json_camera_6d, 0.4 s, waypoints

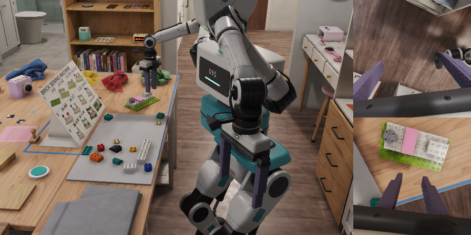R -137 -156 1975, -1 89 46, 54 -38 75, 43. L 159 174 927, -1 89 45, -45 -41 80, 128. Base. Camera 861, 1 -89 -45
{"right": {"position": [-0.137, -0.156, 1.975], "rotation": [-0.839, -0.257, 0.479, 0.544, -0.385, 0.746], "gripper": 0.043}, "left": {"position": [0.159, 0.174, 0.927], "rotation": [-0.893, 0.199, -0.405, -0.451, -0.405, 0.795], "gripper": 0.128}, "base": [0.000, 0.000, 0.000]}

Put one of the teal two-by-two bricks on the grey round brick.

{"right": {"position": [-0.085, -0.064, 1.857], "rotation": [-0.925, -0.178, 0.335, 0.379, -0.413, 0.828], "gripper": 0.043}, "left": {"position": [0.159, 0.174, 0.927], "rotation": [-0.893, 0.199, -0.404, -0.451, -0.406, 0.795], "gripper": 0.128}, "base": [0.000, 0.000, 0.000]}
